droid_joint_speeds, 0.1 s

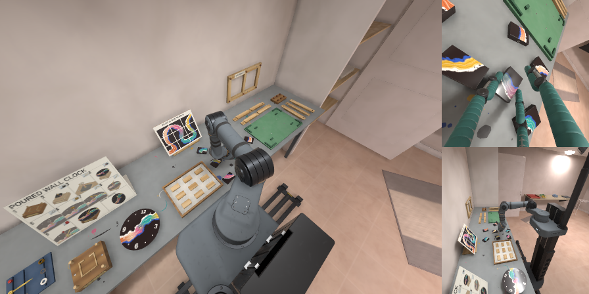R joints 64 -50 90 95 89 -58 112, 409 -434 37, -4 -75 -67, -2 -67 75, 60. Torso joints 977. Base. Head -41 52. Camera -3 119 955, 47 -41 -78, -65 -76 0

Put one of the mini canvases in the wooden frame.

[0.03, -0.10, -0.25, 0.29, 0.03, -0.01, 0.07, 0.55, 0.001, 0.000, 0.000, 0.00, 0.00, 0.00]
